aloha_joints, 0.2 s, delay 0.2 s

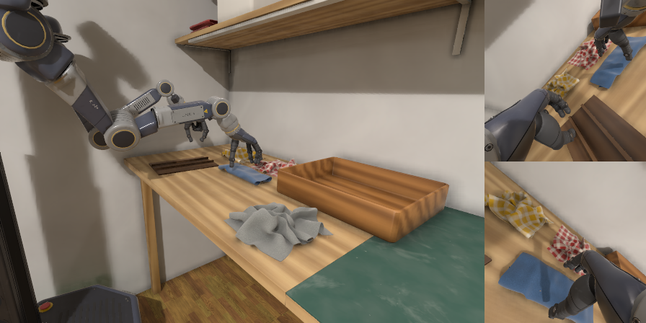R joints -32 47 37 58 -21 -61 -8, 660 -59 810, 0 0 -100, 99 15 0, 84, tips 15 -3 125, 21 93 128, 4 97 125, -13 98 122, -28 98 106. L joints 6 27 -10 96 7 -85 -2, 553 171 868, 0 -1 -100, -99 13 -1, 30, tips 15 -24 124, 24 -69 126, 7 -69 125, -10 -40 66, -22 -39 59. Torso joints 553. Base. Camera 226 -893 1070, 44 86 -27, 89 -46 1
[0.105, 0.471, -0.167, 1.676, 0.118, -1.486, -0.030, 0.31, 0.015, -0.024, 0.124, 0.024, -0.069, 0.126, 0.007, -0.069, 0.125, -0.010, -0.040, 0.066, -0.022, -0.039, 0.059, -0.560, 0.826, 0.642, 1.011, -0.373, -1.063, -0.141, 0.87, 0.015, -0.003, 0.125, 0.021, 0.093, 0.128, 0.004, 0.097, 0.125, -0.013, 0.098, 0.122, -0.028, 0.098, 0.106, 0.553, 0.000, 0.000, 0.000]

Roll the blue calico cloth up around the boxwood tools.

[0.105, 0.471, -0.167, 1.676, 0.118, -1.486, -0.030, 0.31, 0.015, -0.024, 0.124, 0.024, -0.069, 0.126, 0.006, -0.069, 0.125, -0.010, -0.040, 0.066, -0.021, -0.039, 0.059, -0.570, 0.788, 0.645, 1.019, -0.359, -1.029, -0.137, 0.88, 0.015, -0.004, 0.125, 0.021, 0.098, 0.126, 0.004, 0.097, 0.125, -0.013, 0.099, 0.122, -0.028, 0.099, 0.106, 0.553, 0.000, 0.000, 0.000]
